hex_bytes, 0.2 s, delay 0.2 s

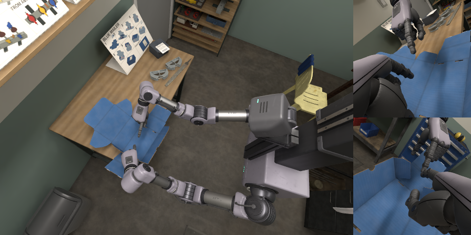R -97 985 417, 0 100 -2, -32 -2 -95, 0, tips 33 78 96, 30 143 97, 5 40 64, -11 38 59, -27 35 56. L -132 993 215, -6 97 22, 24 23 -94, 72, tips 15 12 123, 26 -105 125, 5 -44 74, -11 -40 66, -27 -37 59. Base. Camera 1940, 9 90 42, 99 -10 0

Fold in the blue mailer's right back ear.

800800800800800800FFF8008008008008008008008008008008008008008008008126D48BE77F8009BB400800800800800800800800800800800800800800800800800800800
